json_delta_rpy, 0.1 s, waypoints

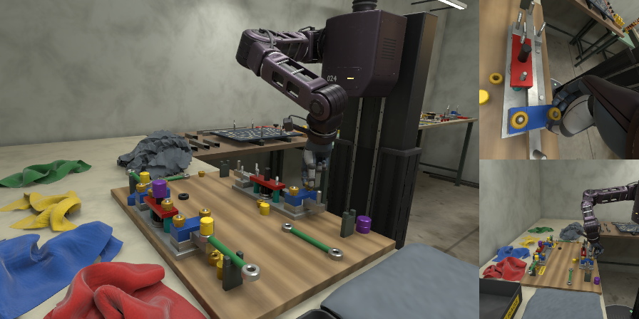R 337 97 92, 13 16 -98, -64 -74 -21, 23, tips 12 21 105, 20 57 106, 5 57 106, -8 34 55, -18 32 50. Base. Camera 879 545 319, -58 -78 -25, -81 59 3

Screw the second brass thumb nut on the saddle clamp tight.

{"arm": {"position": {"x": 0.0, "y": 0.6, "z": -0.7}, "rotation": {"roll": 0.0, "pitch": 0.1, "yaw": -3.9}, "grip": 0.17, "thumb": {"thumb_x": -0.1, "thumb_y": 1.1, "thumb_z": -0.7}, "index": {"index_x": -0.5, "index_y": -9.0, "index_z": 0.0}, "middle": {"middle_x": 0.5, "middle_y": -8.5, "middle_z": 0.0}, "little": {"little_x": -0.2, "little_y": 0.5, "little_z": -0.5}}}
